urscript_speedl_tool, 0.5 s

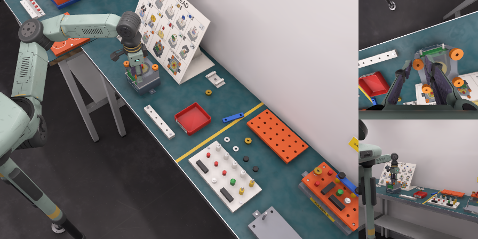R -187 1027 900, 0 100 0, -33 0 94, 32. Base. Camera 1144, -2 83 56, 100 3 0

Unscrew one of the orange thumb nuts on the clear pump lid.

speedl(in_tool([0.000, 0.000, 0.000, 0.00, 0.00, 0.01]), a=5)
rq_move(226)
set_base([0.000, 0.000, 0.000])
